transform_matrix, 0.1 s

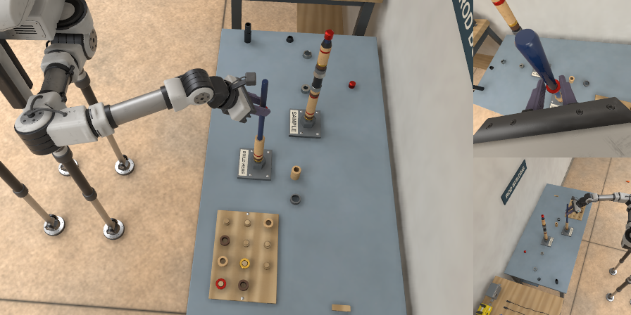R 765 -196 319, 69 27 -67, 37 -93 1, 28. Base. Camera 715 -889 1267, -1 49 -87, 100 3 0
matrix: 0.623 0.369 0.689 0.765 0.256 -0.929 0.266 -0.196 0.739 0.011 -0.674 0.319; gripper: 0.028
base: 0.000 0.000 0.000

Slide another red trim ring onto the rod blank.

matrix: 0.624 0.369 0.689 0.765 0.256 -0.929 0.266 -0.196 0.739 0.010 -0.674 0.263; gripper: 0.027
